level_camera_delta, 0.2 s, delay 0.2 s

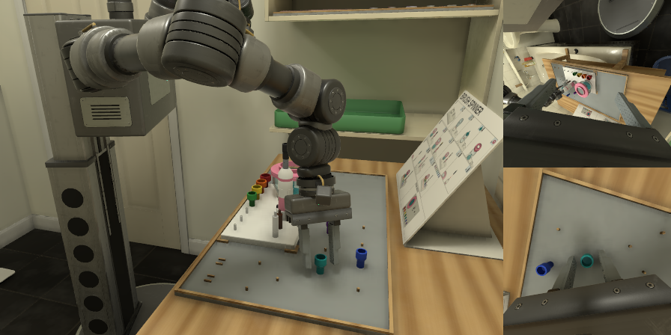R 118 402 602, 5 97 -25, -98 0 -21, 42. L -47 109 1209, -7 80 -59, 53 53 66, 110. Base. Camera 440, -1 35 94, 100 2 0

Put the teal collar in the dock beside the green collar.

R500500500500500500473 L500500500 B500500500
